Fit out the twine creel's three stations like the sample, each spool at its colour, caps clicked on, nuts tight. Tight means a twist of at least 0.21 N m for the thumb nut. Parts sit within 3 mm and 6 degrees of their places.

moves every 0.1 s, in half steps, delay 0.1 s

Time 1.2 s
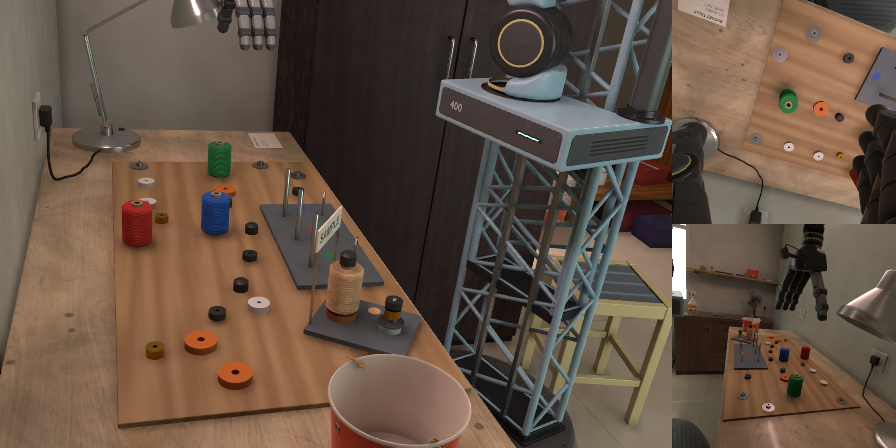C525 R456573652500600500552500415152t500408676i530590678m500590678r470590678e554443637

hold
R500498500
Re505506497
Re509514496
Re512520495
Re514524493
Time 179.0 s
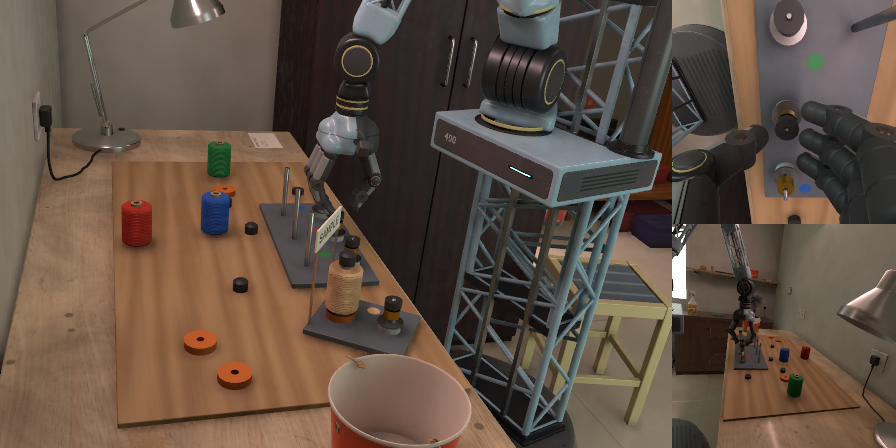C525 R518632566500600500408500460031t500472676i530525678m500526678r470526678e567458570

R499500502500392500500
R500500500500392500500
R500500500502390501500
R500498500502390501500
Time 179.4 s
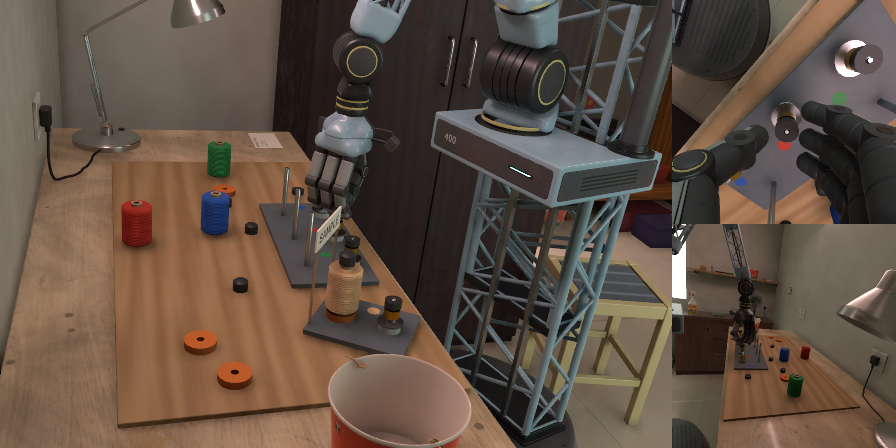C525 R518632566500600500464500407031t500472676i530525678m500526678r470526678e564457578

R500500500500392500500
R500500500500392500500
R500500500500392500500
R500500500500390500500e486500527
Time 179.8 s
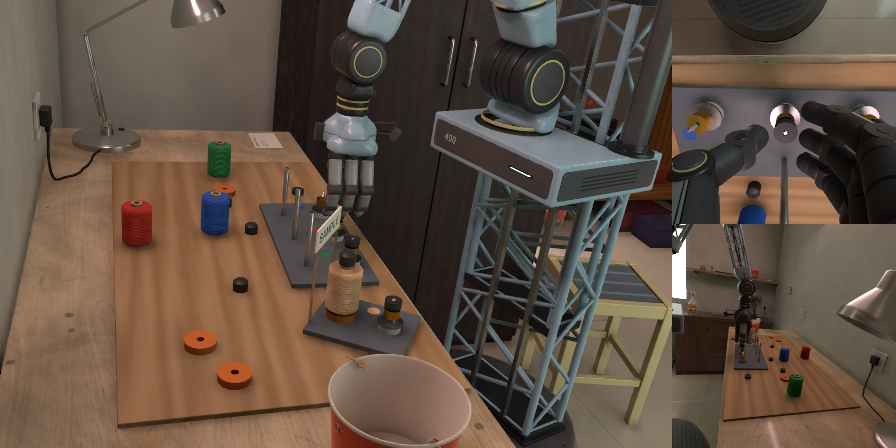C525 R518632566499600500540501409031t500472676i530525678m500526678r470526678e561457585

R500500500500390500500
R500500500500390500500
R500500500500392500500
R499500502500392500500
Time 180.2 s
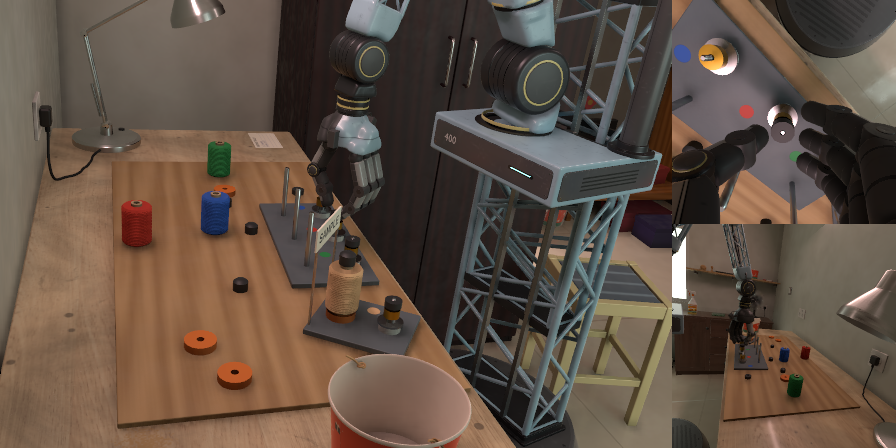C525 R518632566499600500594500465031t500472676i530525678m500526678r470526678e558457592

R500500500502392501500
R498508499500406500500
R496522499500434500500
R496528499500462500500t500505499i500496500m500496500r500497500
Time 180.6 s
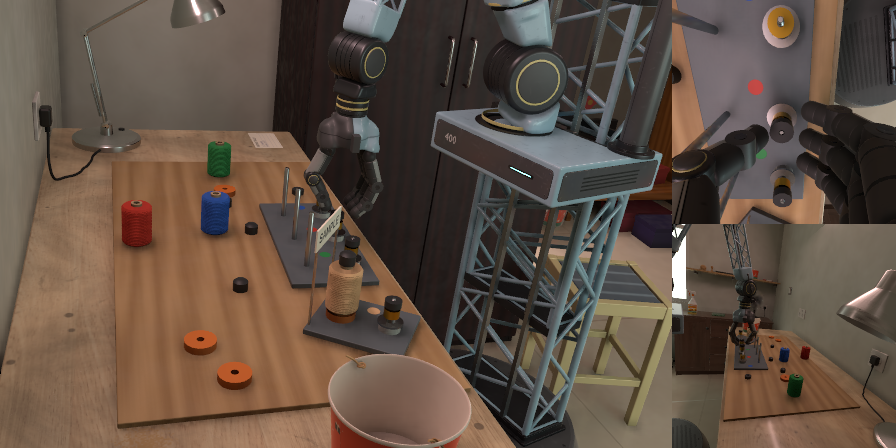C525 R518634566500600500596500529031t500472676i530525678m500526678r470526678e552459597

R501520498t500506499i500495500m500495500r500495500
R500508500t500506500i500495500m500495500
Rt500502500i500496500m500495500r500495500
Rt500502499i500499499m500499499r500500499
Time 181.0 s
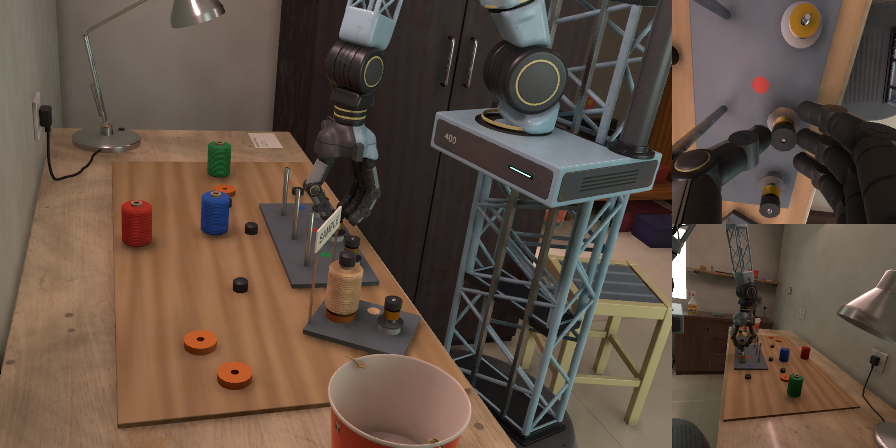C525 R517637566500600500593500536023t500476676i530520678m500522679r470521678e549460596

R502502501500500500500t500505498i500499499m500497499r500500499
Rt500508497i500498499m500496498r500499499
R502500501500524500500
R502500501500570500500r500498500
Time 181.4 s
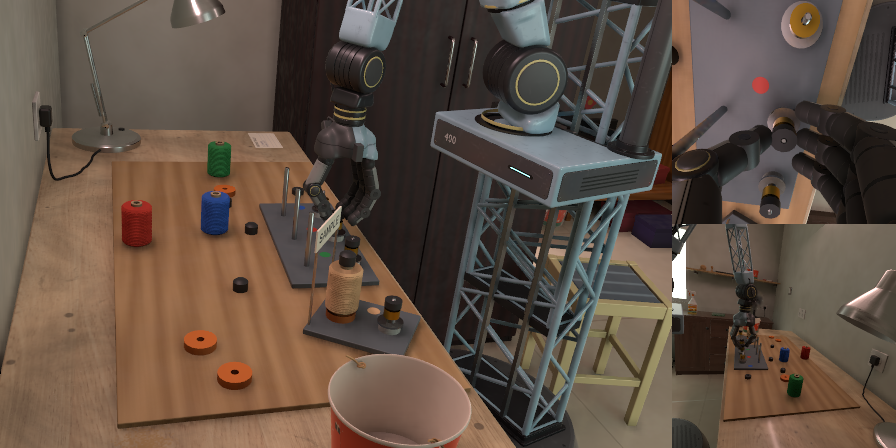C525 R517637566500600500595501531022t500477675i530518677m500522678r470520677e550460595

R502500501500604500500m500495499e519496462
R502500501500614500500i500499500
R502500501500616500500
R502500501498616499500r500499500e521500460
